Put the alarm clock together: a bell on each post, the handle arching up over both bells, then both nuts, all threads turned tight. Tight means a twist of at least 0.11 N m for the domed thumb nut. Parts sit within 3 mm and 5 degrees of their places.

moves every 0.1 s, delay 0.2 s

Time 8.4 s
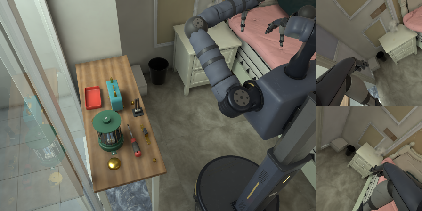C550 R656709542500600500463500593096t515488623i521606624m504606625r487607622l472604602e740692512 L600686542500600500538500407096t515512623i521394624m504394625r487393622l472396602e540653481

B501500497
B507500500
B517500501
L499501502 B528500500
R498502504 B537500500
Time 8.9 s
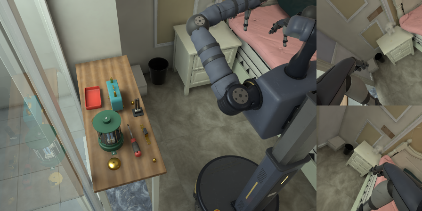C550 R661708542500600500466500594096t515488623i521606624m504606625r487607622l472604602e743692509 L604686544500600500534500406096t515512623i521394624m504394625r487393622l472396602e541653485

B546500500
B554500500
B560500500
B565500500
B568500500
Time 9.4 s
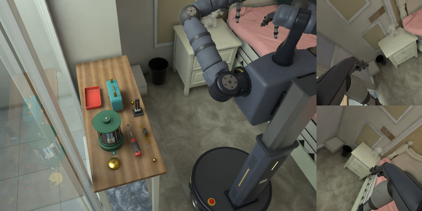C550 R653708562500600500466500594096t515488623i521606624m504606625r487607622l472604602e735692530 L597686564500600500534500406096t515512623i521394624m504394625r487393622l472396602e534653505

B568500500
B567500500
B565500499
B561500499
B555500500
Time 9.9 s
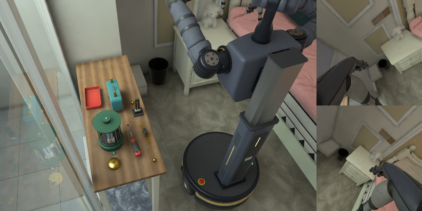C550 R641709596500600500466500594096t515488623i521606624m504606625r487607622l472604602e723692563 L584686598500600500534500406096t515512623i521394624m504394625r487393622l472396602e522653538

B547500500
B539500500
B529500500
B519500500
hold
